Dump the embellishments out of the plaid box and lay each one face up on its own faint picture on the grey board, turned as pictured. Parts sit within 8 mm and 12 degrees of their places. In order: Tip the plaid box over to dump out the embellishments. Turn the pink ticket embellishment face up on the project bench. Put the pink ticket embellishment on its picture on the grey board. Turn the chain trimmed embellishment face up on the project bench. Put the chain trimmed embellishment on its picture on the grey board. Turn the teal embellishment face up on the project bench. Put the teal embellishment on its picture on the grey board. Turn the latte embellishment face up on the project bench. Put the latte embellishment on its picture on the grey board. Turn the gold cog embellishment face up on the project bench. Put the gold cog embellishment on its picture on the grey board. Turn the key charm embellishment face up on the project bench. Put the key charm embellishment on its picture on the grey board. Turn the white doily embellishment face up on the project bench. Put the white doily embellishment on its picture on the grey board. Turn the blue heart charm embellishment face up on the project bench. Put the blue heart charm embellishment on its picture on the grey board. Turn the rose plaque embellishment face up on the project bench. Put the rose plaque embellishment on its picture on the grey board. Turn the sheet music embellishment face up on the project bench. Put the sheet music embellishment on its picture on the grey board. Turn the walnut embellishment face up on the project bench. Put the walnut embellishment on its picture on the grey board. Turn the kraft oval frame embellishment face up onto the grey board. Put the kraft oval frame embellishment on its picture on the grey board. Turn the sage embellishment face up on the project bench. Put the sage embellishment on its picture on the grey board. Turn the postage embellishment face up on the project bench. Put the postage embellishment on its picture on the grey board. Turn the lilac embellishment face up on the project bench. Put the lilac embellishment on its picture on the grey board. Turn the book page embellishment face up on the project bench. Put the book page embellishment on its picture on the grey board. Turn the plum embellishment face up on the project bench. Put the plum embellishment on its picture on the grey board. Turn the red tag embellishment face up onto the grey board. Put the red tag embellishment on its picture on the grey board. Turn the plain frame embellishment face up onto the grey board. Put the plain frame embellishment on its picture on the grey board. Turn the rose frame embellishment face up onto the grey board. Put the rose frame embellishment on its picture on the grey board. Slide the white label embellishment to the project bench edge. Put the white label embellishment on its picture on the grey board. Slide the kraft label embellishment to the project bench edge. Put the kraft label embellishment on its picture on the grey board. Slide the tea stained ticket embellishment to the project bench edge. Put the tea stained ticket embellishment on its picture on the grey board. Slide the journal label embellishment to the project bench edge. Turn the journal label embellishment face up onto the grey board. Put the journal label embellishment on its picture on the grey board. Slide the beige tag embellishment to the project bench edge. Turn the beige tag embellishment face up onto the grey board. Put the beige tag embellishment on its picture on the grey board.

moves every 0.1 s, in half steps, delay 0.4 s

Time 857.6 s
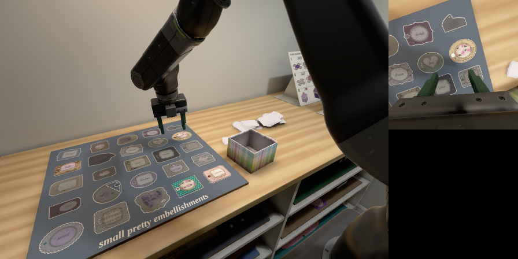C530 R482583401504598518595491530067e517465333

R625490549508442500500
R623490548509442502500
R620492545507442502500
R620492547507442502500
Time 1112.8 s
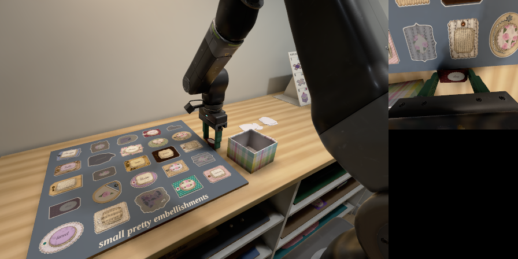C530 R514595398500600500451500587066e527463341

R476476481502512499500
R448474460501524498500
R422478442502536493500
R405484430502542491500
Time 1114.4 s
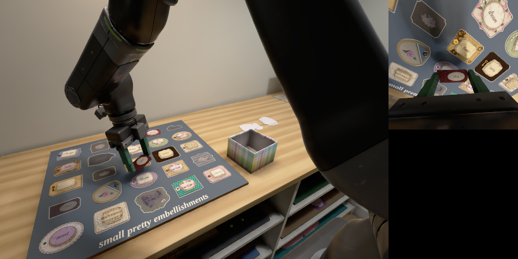C530 R452587354515599494543498590066e494468312

R408518435495544497500
R439532456496530499500
R472538479496514501500
R492528494498506501500
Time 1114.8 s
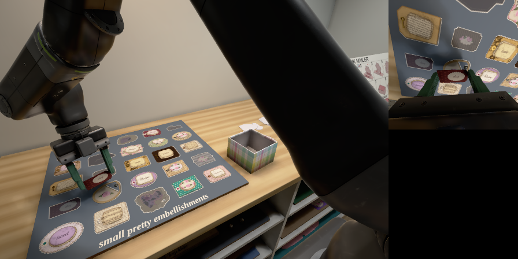C530 R429588338517597485573498568066e482478306

R499516498498502501507
hold
R502500501
hold
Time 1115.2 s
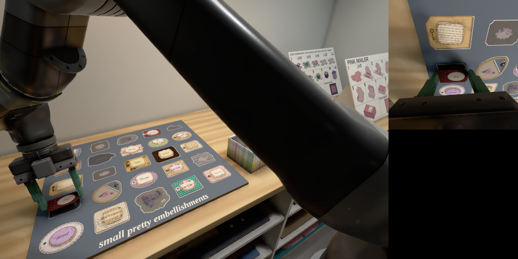C530 R417595329515597479585498553066e476486305

hold
hold
hold
hold
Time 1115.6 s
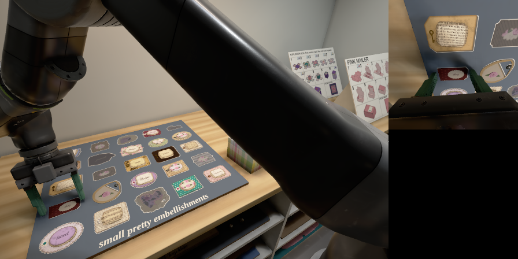C530 R417597329515597479585499553073e476487305

R504498501
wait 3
R510482506502498501500
R523468515503498503517
R551462534505496505500
R579466556510492506500
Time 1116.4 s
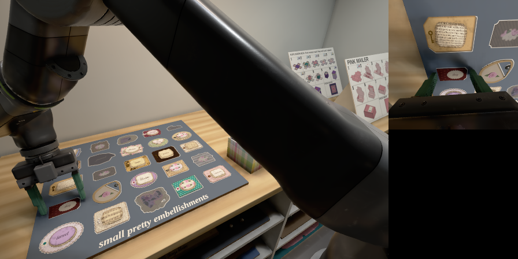C530 R417597329515597479585499553073e476487305

R597474569510490508500
R604484574510490508500
R605490575512490507500
R605494575512488507500
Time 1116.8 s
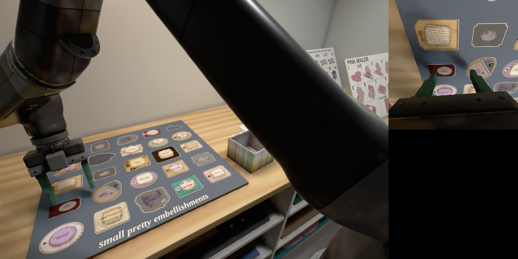C530 R427590337512598484583499556084e484477307

R607496575513488509500
R607496575511490510500
R607496575511490510500
R606498577513488509500
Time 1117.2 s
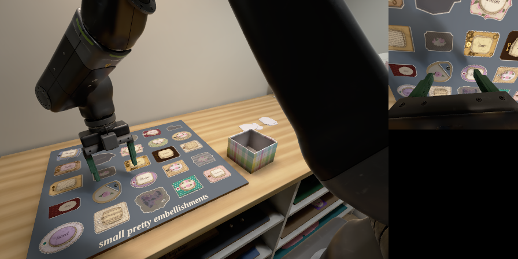C530 R450588354507599493578499563090e497466314

R605498575511488510500
R605496575511490510500
R605496575511490510500
R605496575511490510500
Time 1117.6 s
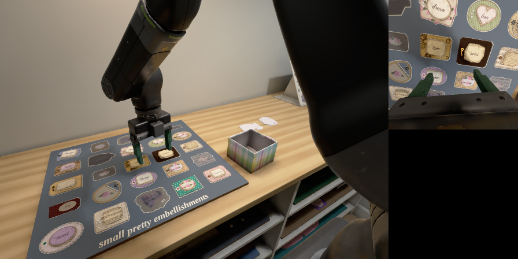C530 R474587371499600501572500569090e511459321

R605498575511490510500
R605498575509490510500
R605498575509490510500
R605498575509490510500
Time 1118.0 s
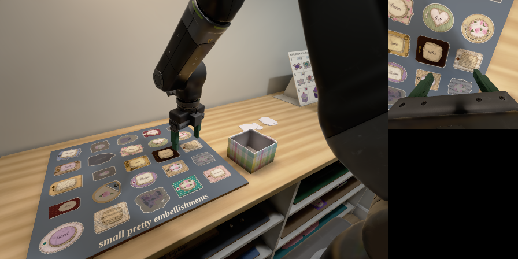C530 R497587388491599508566500575090e524457329

R604496574509488512500
R604496574509488512500
R605496575509490510500
R603498576509490510500
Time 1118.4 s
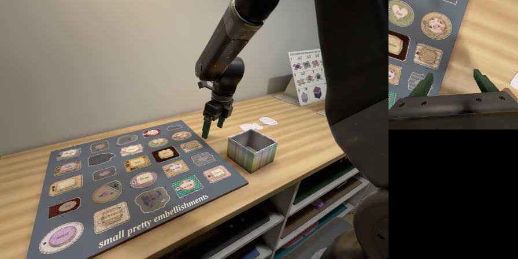C530 R520587406482597514560500580090e538458339

R603498574509488512500
R604498574507488512500
R604502574507490512500
R603506574507490512500
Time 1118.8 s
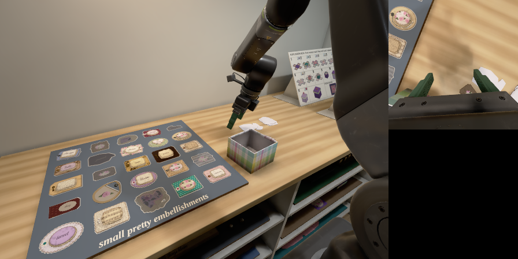C530 R541586421473595517554500584090e550461346

R595516570507490511500
R584526560506492509500
R556530539504494507500
R528528519
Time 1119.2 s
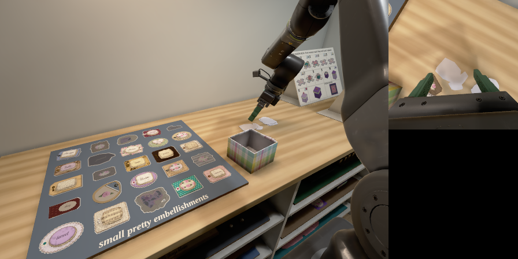C530 R564587438462590520546500589090e566470357

R508516506502500501500
hold
R499498496
hold
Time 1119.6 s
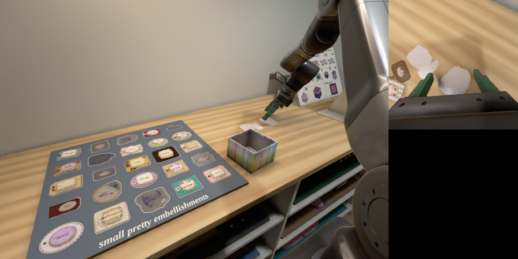C530 R580593449455587520541501591090e579484367

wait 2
R497498497
hold
R497496497
hold
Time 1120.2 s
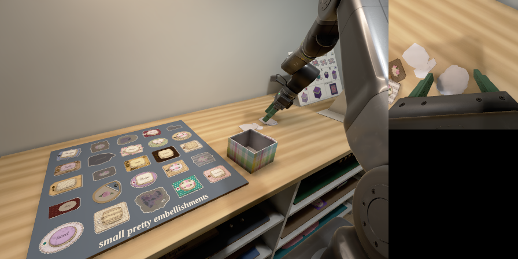C530 R581594450454586521541500591090e580486368

hold
hold
R499512498
R499524498
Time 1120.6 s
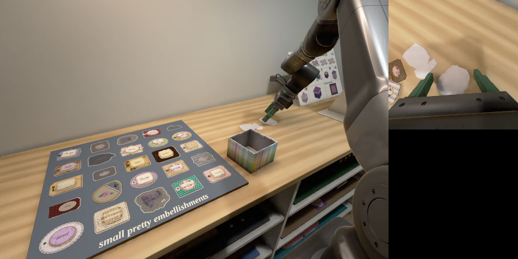C530 R580594450454586521541500591090e580485368

R499522498
R499512498
hold
hold
R497500497500500500497
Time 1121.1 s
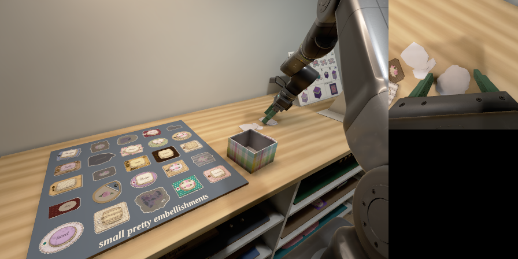C530 R580597450454587521541500591090e580487369

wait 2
R499500498500498500496
hold
R499500498500500500497
hold
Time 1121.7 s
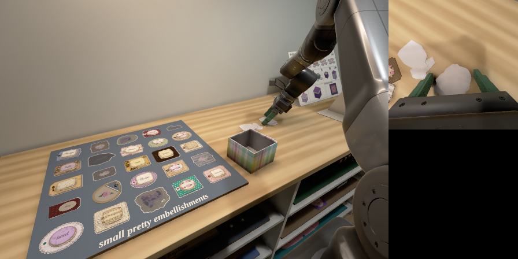C530 R580599450454586521541500591090e580488370

R498500499500500500497
hold
R498500499500500500497
hold
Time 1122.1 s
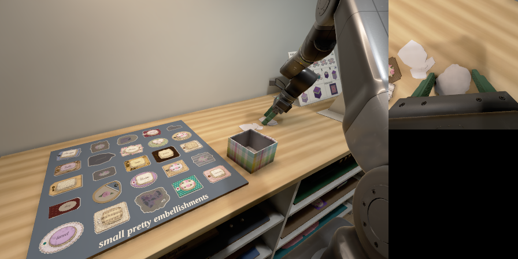C530 R580599450454586520541500591082e580488370

hold
R499498496
R499488496
R499478498
R499472498
R499474498
R499484498
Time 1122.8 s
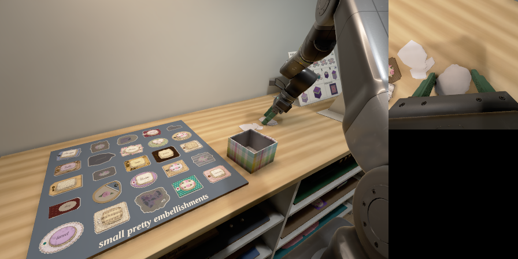C530 R580599450454586520541500591080e580488370

hold
hold
R493484496499498496496
R480470495495494489508
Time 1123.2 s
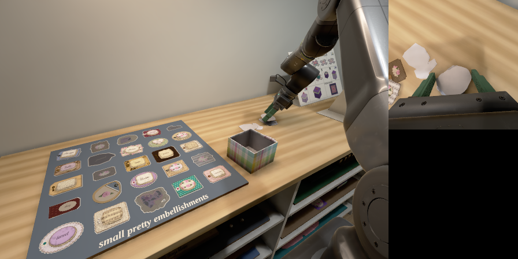C530 R580594450454586520541500591080e580485368

R451464494491484473500
R426468493487476460500
R409476493485472450500
R402486491486470446500
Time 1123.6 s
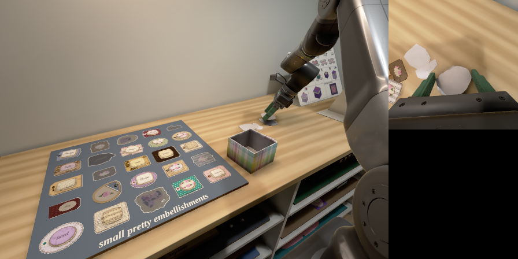C530 R579591450456588519540500592080e577483367

R400494491491468444500
R402496491495468443500
R404496490497468443500
R403498493499468442500
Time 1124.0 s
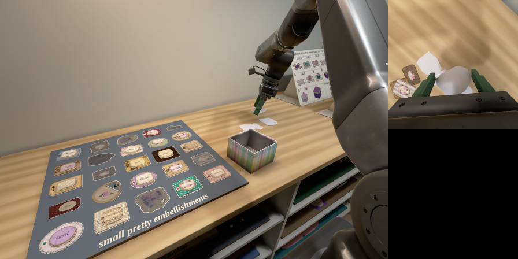C530 R562586449484599504522500598080e556481367

R403500493503468443500
R402500491508468444500
R404500490512468445500
R405504492517468446500
